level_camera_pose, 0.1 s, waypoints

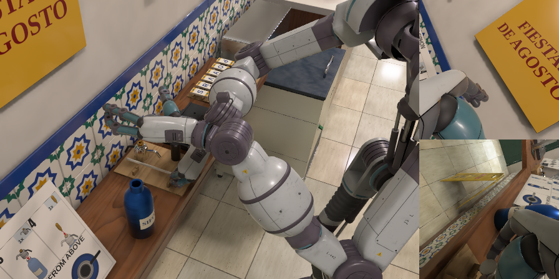R -69 948 888, -47 80 38, -36 22 -91, 12, tips 22 37 153, 23 84 155, 9 55 79. L -153 606 800, -57 1 82, 82 -2 57, 119, tips 21 13 152, 30 -130 154, 6 -130 154. Base. Camera 1021, 2 67 74, 100 -3 0
R483737472453580538464522409012t500500500i500500500m500500500 L462652450443501582582498557119t500500500i500500500m500500500 B500500500

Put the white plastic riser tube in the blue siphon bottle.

R482734469457584534462517409000t501509498i502489497 L463656447
